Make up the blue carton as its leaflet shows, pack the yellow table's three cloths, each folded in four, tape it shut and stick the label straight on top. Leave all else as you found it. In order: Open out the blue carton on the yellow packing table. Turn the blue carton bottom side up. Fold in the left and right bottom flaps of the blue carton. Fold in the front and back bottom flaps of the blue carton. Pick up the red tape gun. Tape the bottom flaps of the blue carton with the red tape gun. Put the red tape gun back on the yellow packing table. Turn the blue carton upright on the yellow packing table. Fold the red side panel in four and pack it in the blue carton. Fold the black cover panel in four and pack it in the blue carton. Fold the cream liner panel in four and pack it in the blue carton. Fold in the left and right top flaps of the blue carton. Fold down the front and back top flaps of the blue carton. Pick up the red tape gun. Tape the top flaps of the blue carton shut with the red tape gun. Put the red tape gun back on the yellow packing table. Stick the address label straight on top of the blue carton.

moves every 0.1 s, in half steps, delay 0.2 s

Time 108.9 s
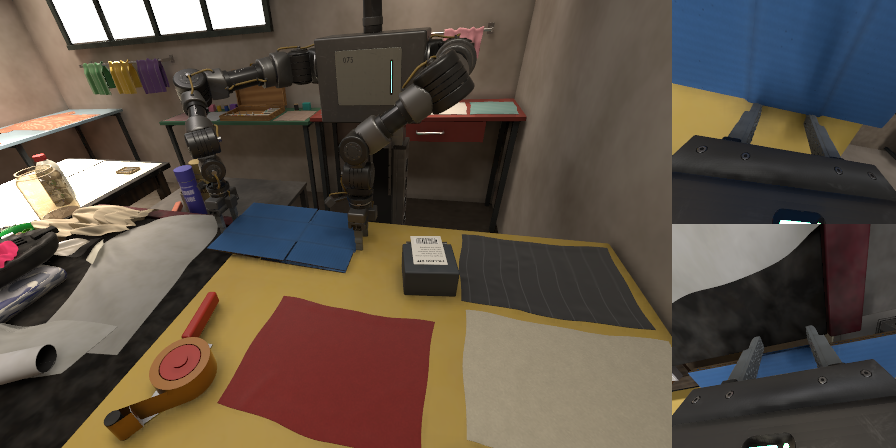C533 R399641473499600500530500595060e383538521 L509642439501600500530500595060e556534432

R510482497
R510482497
R511482495
R511482495
R511482495
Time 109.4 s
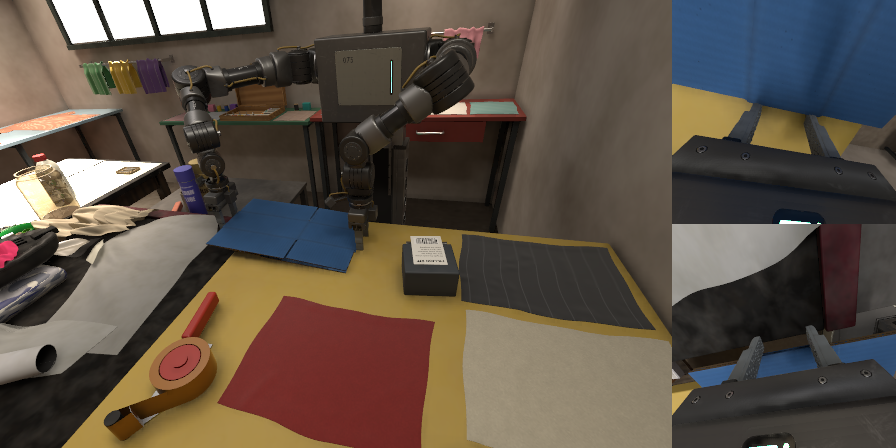C533 R400636473499600500530500595060e383535521 L509642439501600500530500595060e556534432

R511482495
hold
hold
hold
R511494495
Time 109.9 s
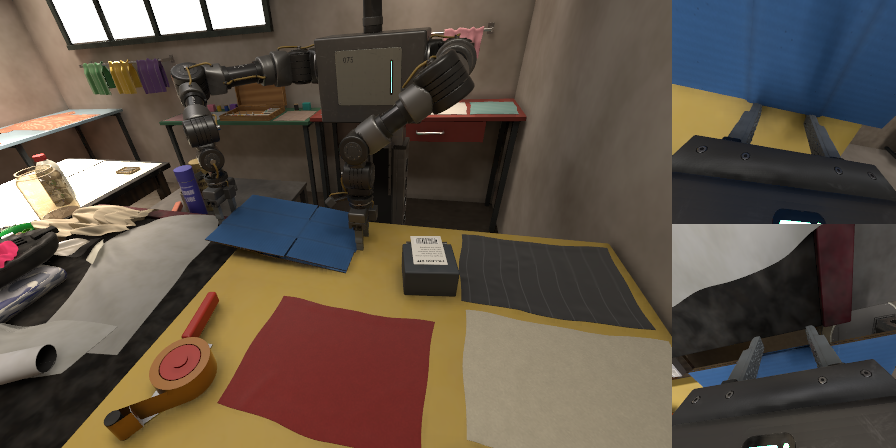C533 R400633473499600500530500595060e382534522 L509642439501600500530500595060e556534432

R513488495
R515486493
R515486493
R517486493
R517488493
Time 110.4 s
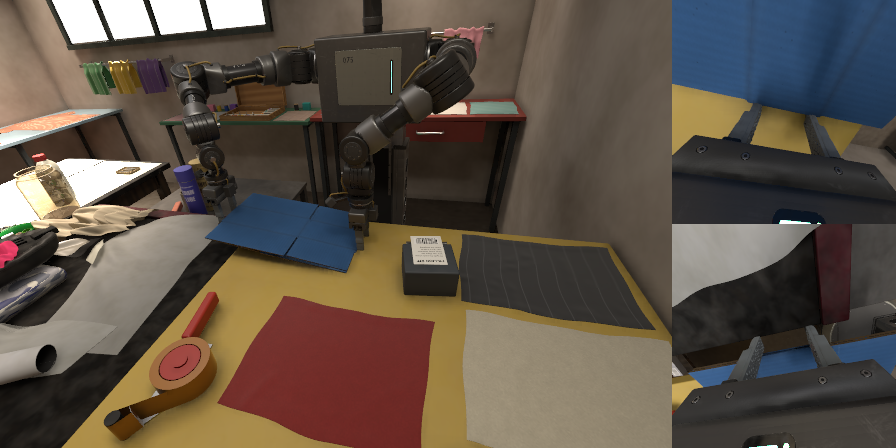C533 R401631472499600501530500595060e382533522 L510642439502600500530500595060e556534432

R515492493
hold
hold
hold
R515494493
R517490493
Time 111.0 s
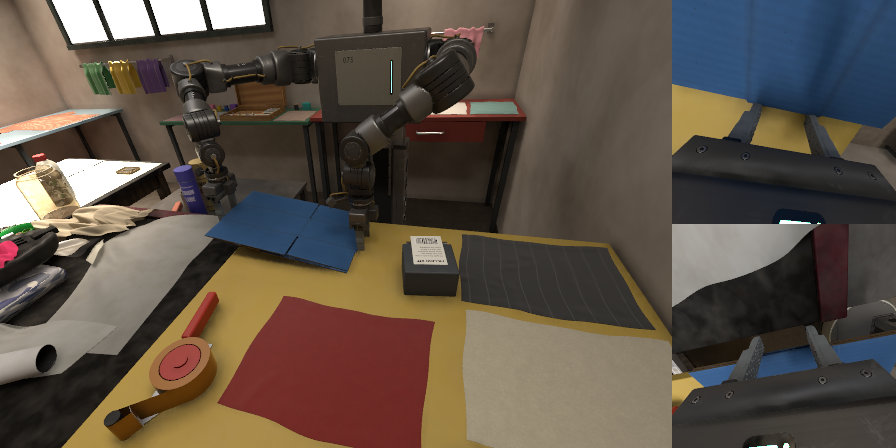C533 R401629472499600501530500595060e382532522 L510642438502600499530500595060e556534432

R520486492
R521486491
R523486489
R523490489
R521494491
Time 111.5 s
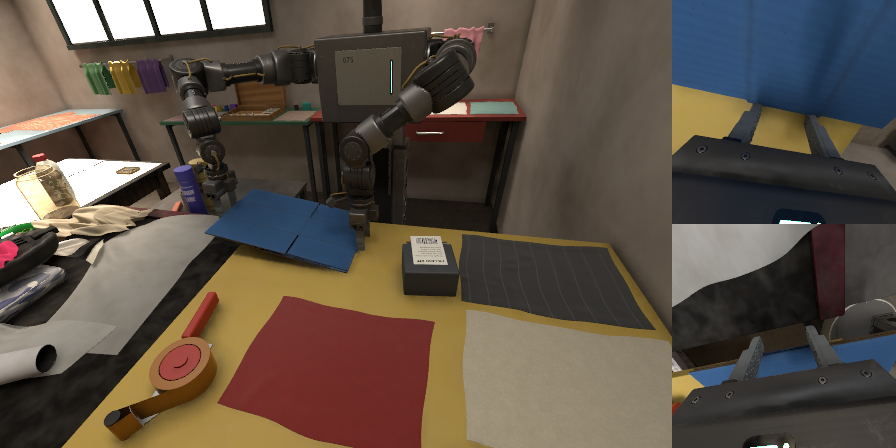C533 R402626472498600501530500595060e383530521 L510642438503600499530500595060e556534432

hold
hold
hold
R512512494
R506522495
R501530498
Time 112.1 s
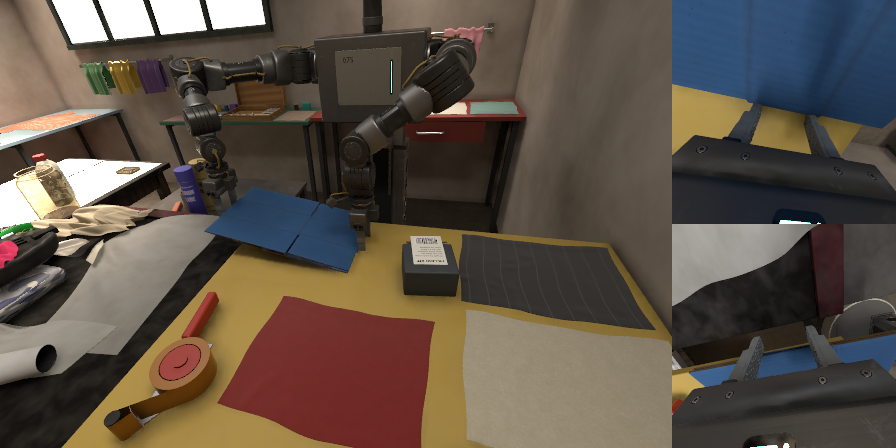C533 R402626472498600501530500595060e383530521 L511642438503600499530500595060e556534432

R497530500
R494532501e498512499
R497532500
R498532499
R498532499
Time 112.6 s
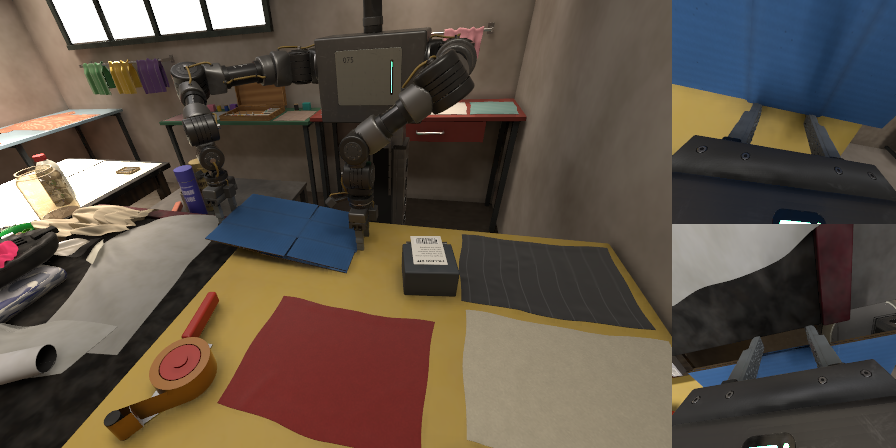C533 R400634472499600500530500595060e382534521 L509642439502600500530500595060e556534432

R497530500
R500528500
R500526500
R497522500
R486514502
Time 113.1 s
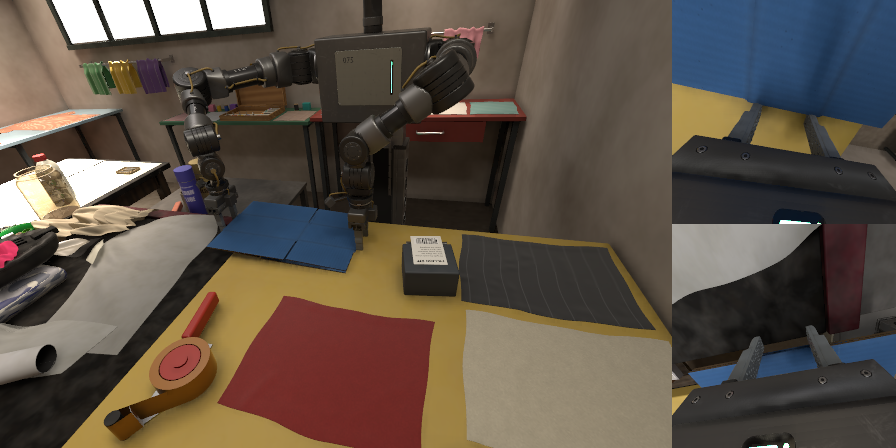C533 R399641473500600500530500595060e383538521 L509642439501600500530500596060e556534432

R476502510
R481476516
R496452519
R508438520
R510440520
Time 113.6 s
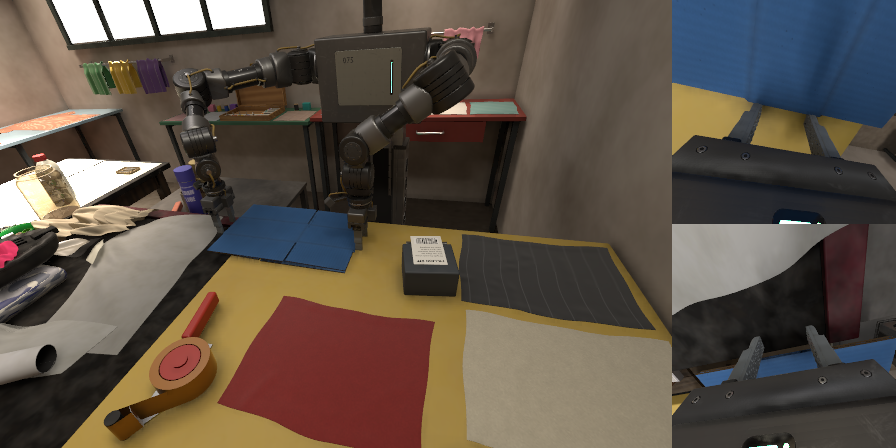C533 R396639475500600500530500595060e381537525 L508642439500600500529500596060e556534432

R506462512e492474514
hold
hold
hold
hold
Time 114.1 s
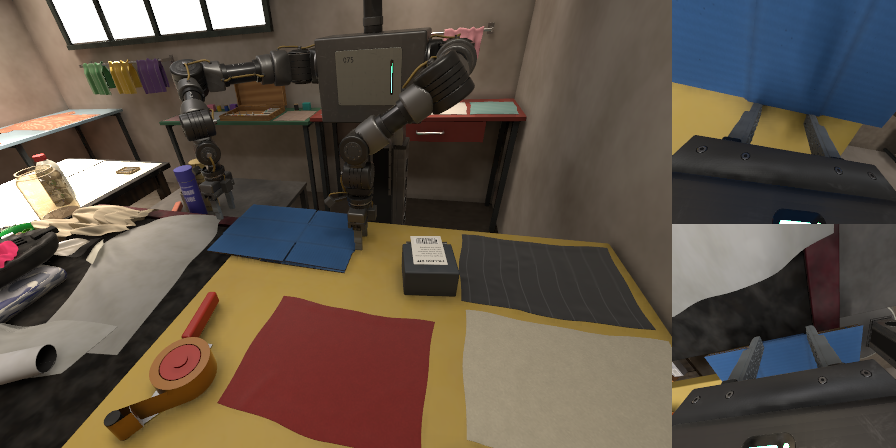C533 R397630478500600500530500595060e379532528 L508642439500600500529500596060e556534432

L497484500500500500540
L492468501500500500540
L476464503500500500540
L462470505500500500539
L450476508
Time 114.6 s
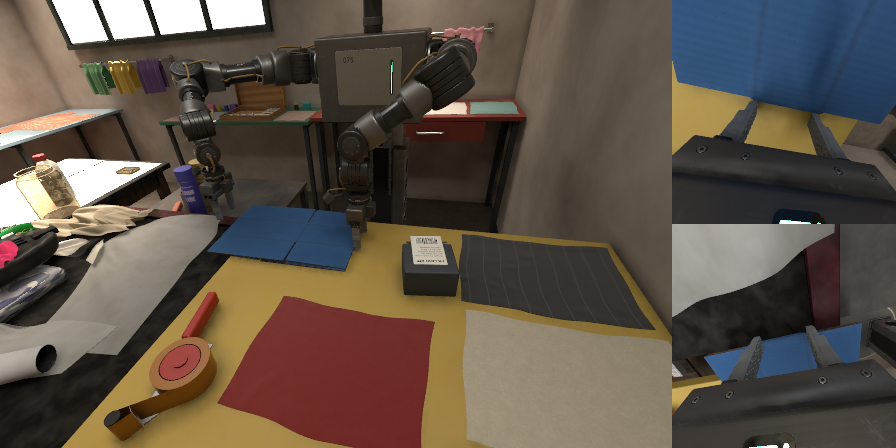C533 R397630478500600500530500595060e380532528 L506637439500600500529500596086e555531433

L443480508
L438486507
L439490503
L437496499e443502535
L434502492e442508537
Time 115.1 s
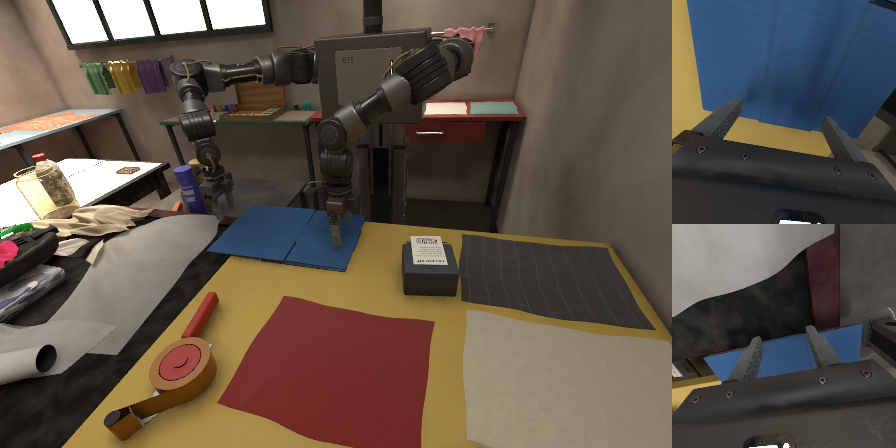C533 R397630478500600500530500595060e380532528 L492632441500600500529500596110e544530438

L431508487e443532538
L436512486
L460510491
L485504497
hold
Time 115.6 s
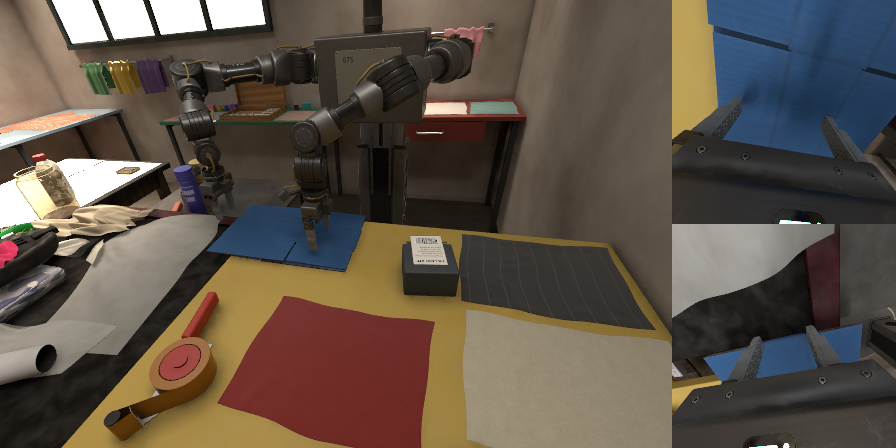C533 R397631478500600500530500595060e380532528 L476634438501600501529499596110e530535448

hold
hold
hold
B499500500
B490500500
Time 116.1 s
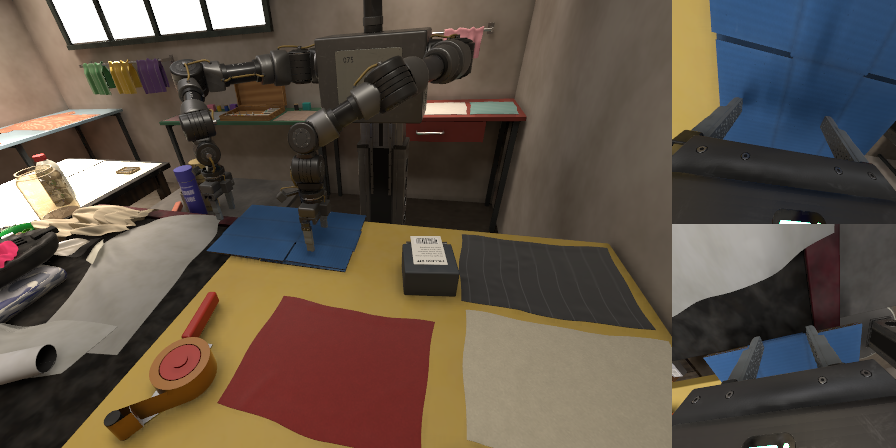C533 R397630478500600500530500595060e380532528 L476634438500600500529500596110e530535448

B475500500
B463500500
B461500499
B468500499
B483500500
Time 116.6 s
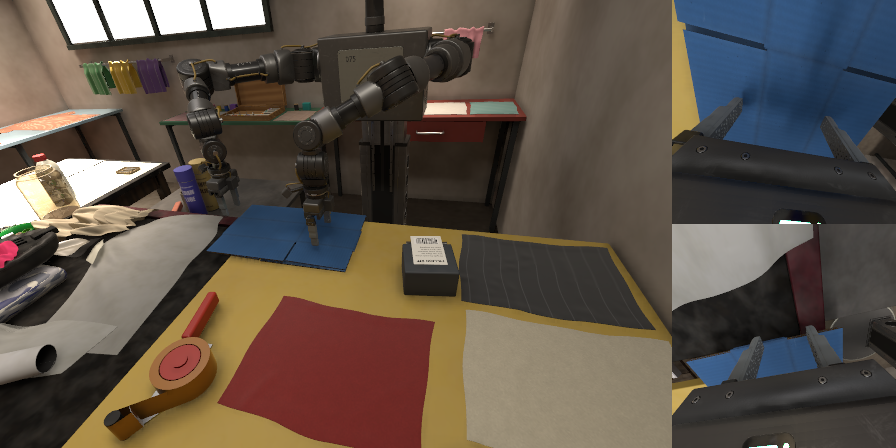C533 R401630491500600500530500595060e384532541 L481634451500600500529500596110e534535460

hold
hold
hold
hold
hold
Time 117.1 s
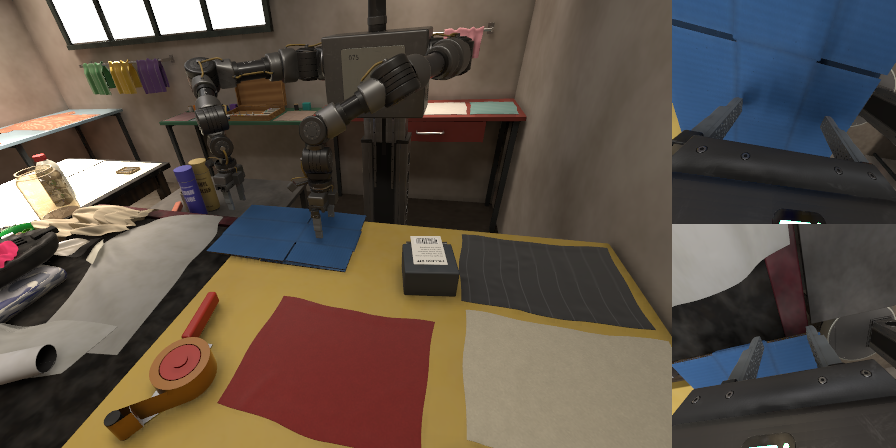C533 R402631493500600501530499595060e385532544 L482635453500600501529499596110e536535464

hold
hold
R527504500494500501490 L499504492
R556504504488500503500 L501504488
R573502508484500506500 L503504490e500514500
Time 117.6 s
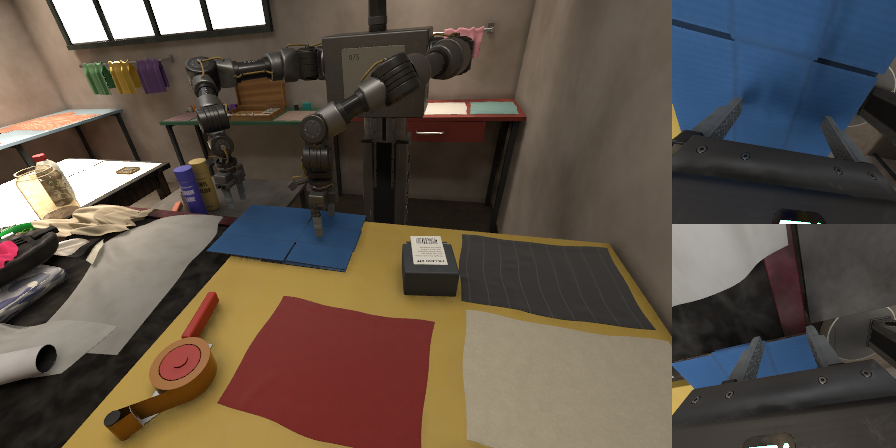C533 R404631494500600499530501595060e385532545 L482635454500600500529500596110e536536464

R574504506484500506500 L502504487e503522500
R574506504484498506500 L502508484e502516501
R570506501485498504500 L500508483
R568504505485500504500 L500506486
R571504504482500504500 L501504488
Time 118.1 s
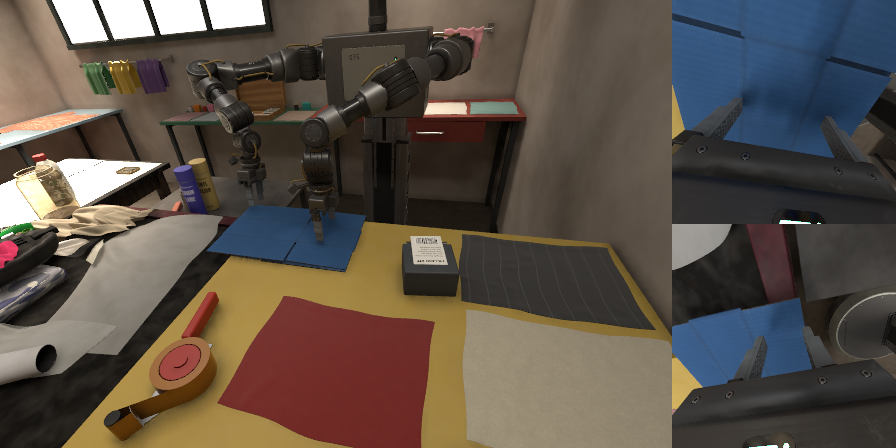C533 R423632496495599485529516594050e386535543 L482636450500600500529500596110e536539465

R572508495485500504500 L499506487
R572514485485500504500e536518432 L498508489
R570518478487500505500 L497510488
R566518481488500503500 L497508488
R544510487492498501500 L497504493
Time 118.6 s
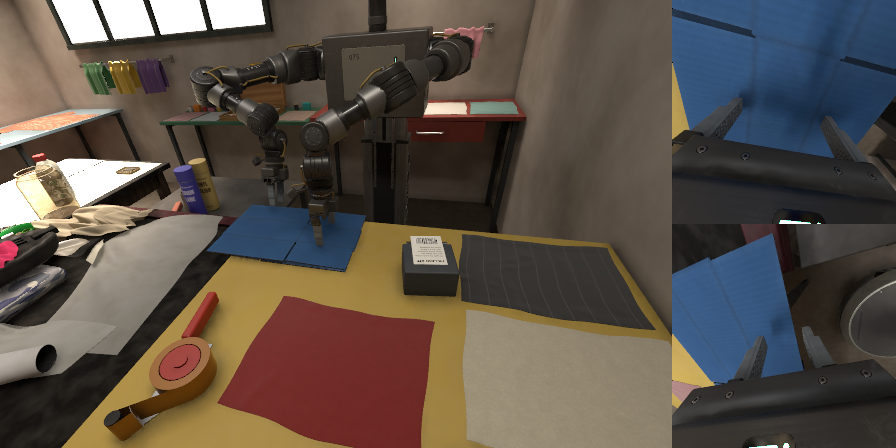C533 R440635494491595471528530591050e394540528 L482638447500600500529500596110e534541466

R517502497
R502500501
hold
hold
L501502498
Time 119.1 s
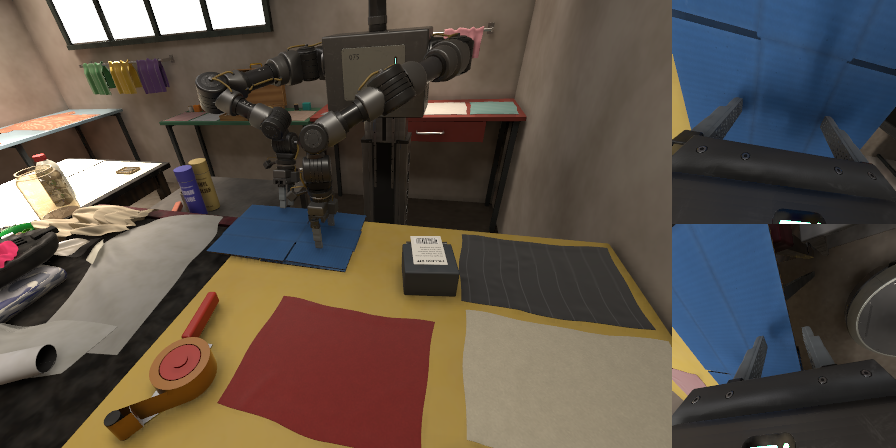C533 R446636493491594467527534590050e398543523 L481638446500600500529500596110e534542467

L501504498
L500506500
L499506502
L500506503
L500510503
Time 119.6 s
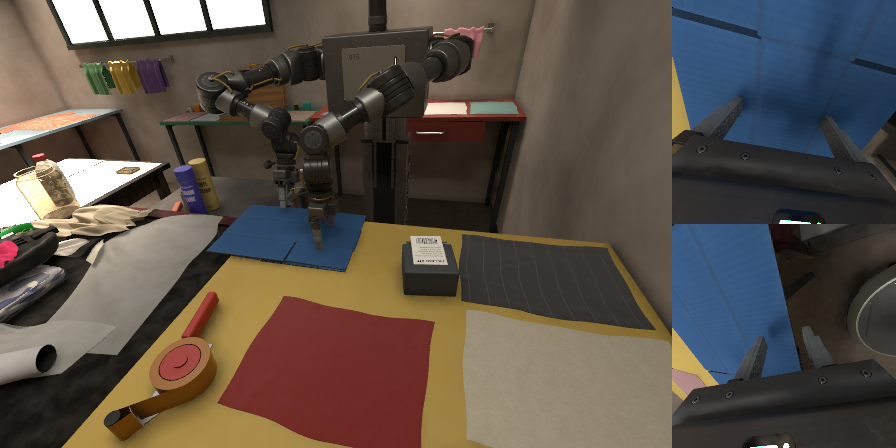C533 R446636492491594467527534590050e398542523 L482639446500600500529500596110e533542467

L502512501
L500500500
hold
hold
hold
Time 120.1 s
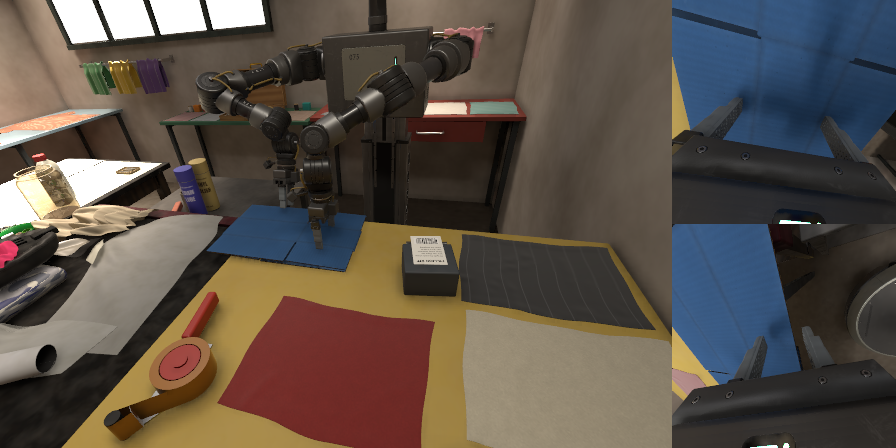C533 R446636492491594468527534590050e398543523 L481639446500600500529500596110e533542467

hold
hold
L500504503
L500508503
hold
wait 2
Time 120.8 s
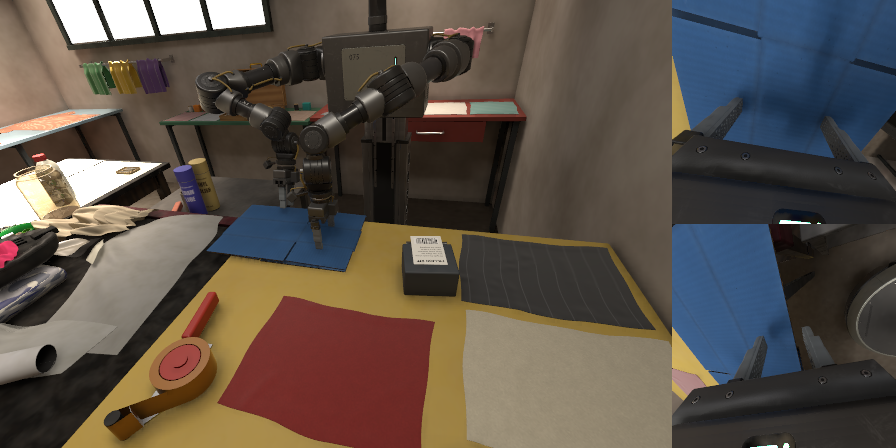C533 R446636492491594467527534590050e398542523 L481639446500600500529500596110e533542467

R497510490
R494516484
R497514488
R498506496
hold
hold
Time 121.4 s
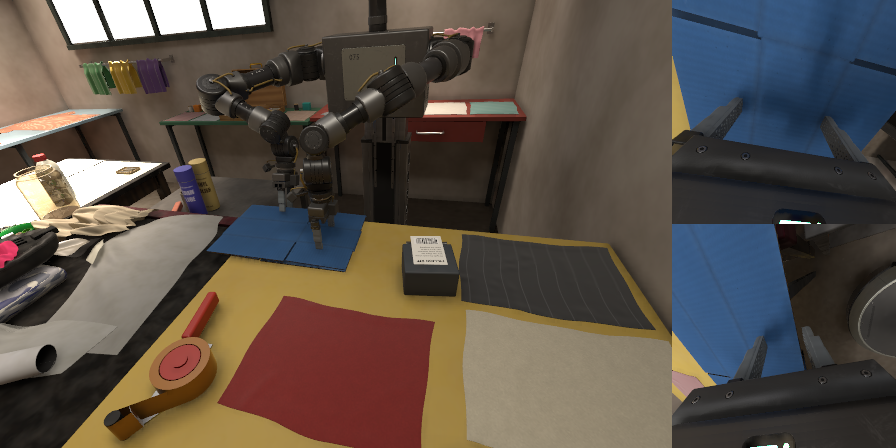C533 R446639490491594468527534590050e398544523 L481639446500600500529500596110e533542467

hold
R500500497
hold
R499500494
hold
R498500496
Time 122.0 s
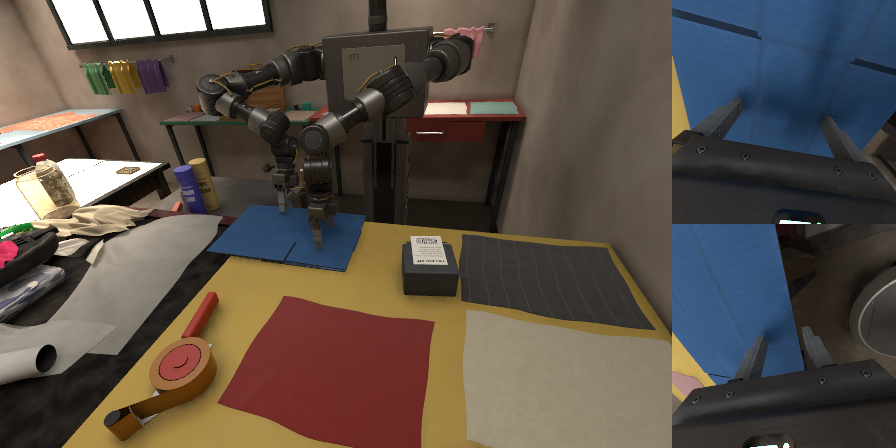C533 R445639490491594468527534590050e398544524 L481639446500600500529500596110e533542467

R498500496
R498500496
R498500496
R498500496
hold
